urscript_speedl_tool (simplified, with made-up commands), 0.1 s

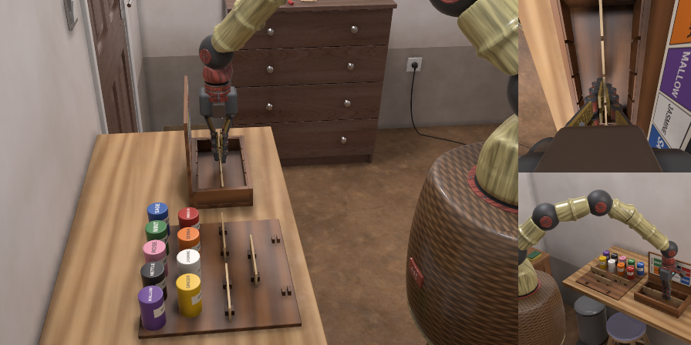R -100 751 1259, -1 100 0, -99 -1 -11, 3. Base. Camera 809, 0 54 84, 100 0 0

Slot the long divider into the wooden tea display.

speedl(in_tool([0.001, -0.004, 0.014, -0.02, 0.02, 0.00]), a=5)
rq_move(221)
set_base([0.000, 0.000, 0.00])
